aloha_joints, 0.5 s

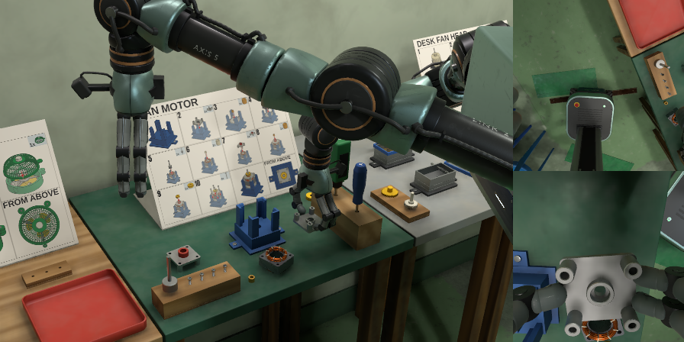R joints -23 59 116 52 -82 -103, 315 -422 91, 2 -1 -100, -58 82 -2, 49, tips 0 -33 131, 12 33 134, -12 33 133. L joints 99 -22 10 5 -107 114, 628 -10 472, 3 -2 -100, 2 -100 2, 126, tips 0 75 145, 12 -74 147, -12 -74 147. Torso joints 837. Base. Camera 480 893 964, -3 -87 -49, -100 2 1
[1.727, -0.377, 0.176, 0.080, -1.870, 1.990, 1.00, 0.000, 0.075, 0.145, 0.012, -0.074, 0.147, -0.012, -0.074, 0.147, -0.402, 1.022, 2.032, 0.902, -1.430, -1.791, 0.39, 0.000, -0.033, 0.131, 0.012, 0.033, 0.134, -0.012, 0.033, 0.133, 0.837, 0.000, 0.000, 0.000]

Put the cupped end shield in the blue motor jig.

[1.722, -0.377, 0.185, 0.079, -1.875, 1.990, 1.00, 0.000, 0.075, 0.145, 0.012, -0.074, 0.147, -0.012, -0.074, 0.147, -0.270, 1.049, 1.946, 0.989, -1.490, -1.816, 0.27, 0.000, -0.026, 0.129, 0.012, 0.029, 0.133, -0.012, 0.028, 0.132, 0.837, 0.000, 0.000, 0.000]
